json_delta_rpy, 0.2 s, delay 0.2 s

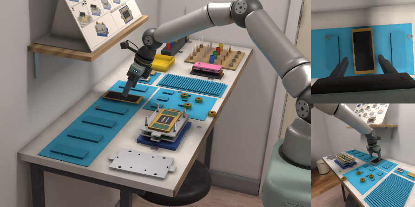R 704 -266 49, 37 1 -93, 3 -100 0, 80. Camera 67 1387 839, 28 -86 -43, -94 -33 5

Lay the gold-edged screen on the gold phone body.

{"arm": {"position": {"x": 0.1, "y": -0.5, "z": -0.1}}}
